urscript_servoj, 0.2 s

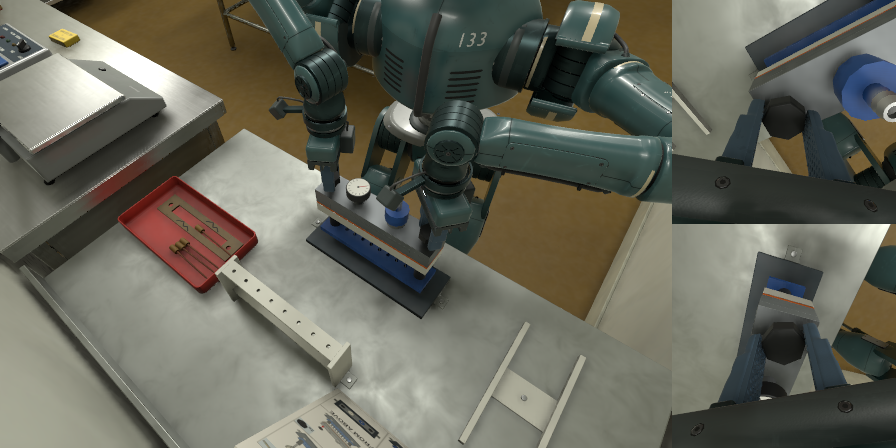R joints 147 20 -135 126 -49 52 141, 323 -99 195, 0 0 -100, -95 -32 0, 34. L joints 104 38 -93 120 -78 90 -149, 362 108 195, 0 0 -100, -78 -63 0, 35. Torso joints 365. Base. Camera 741 172 730, -49 -32 -81, -47 88 -6
servoj([2.5582, 0.3451, -2.3613, 2.2077, -0.8477, 0.9010, 2.4592]) # right
rq_move(175) # right
servoj([1.8173, 0.6561, -1.6210, 2.0895, -1.3529, 1.5633, -2.6053]) # left
rq_move(174) # left
set_torso([0.365])
set_base([0.000, 0.000, 0.0000])

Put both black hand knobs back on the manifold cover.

servoj([2.5526, 0.3395, -2.3558, 2.2044, -0.8471, 0.9085, 2.4469]) # right
rq_move(141) # right
servoj([1.8165, 0.6564, -1.6236, 2.0861, -1.3550, 1.5618, -2.5832]) # left
rq_move(151) # left
set_base([0.000, 0.000, -0.0004])
